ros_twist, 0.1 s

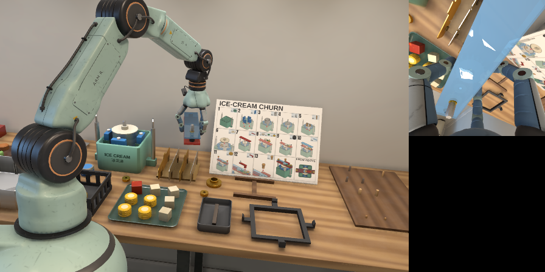R 434 -338 207, 1 -1 -100, -1 -100 1, 57, tips 0 -47 147, 25 17 146, -26 17 145. Base. Camera -745 -293 679, 92 -6 -39, -4 -100 5

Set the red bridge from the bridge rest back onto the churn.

twist: {linear: {x: 0.071, y: 0.137, z: 0.057}, angular: {x: 0.05, y: -0.07, z: 0.72}}
gripper: {position: 0.041}
thumb: {thumb_x: 0.000, thumb_y: 0.000, thumb_z: 0.000}
index: {index_x: 0.000, index_y: 0.000, index_z: 0.000}
middle: {middle_x: 0.000, middle_y: 0.000, middle_z: 0.000}
cmd_vel: {linear: {x: 0.000, y: 0.000}, angular: {z: 0.00}}
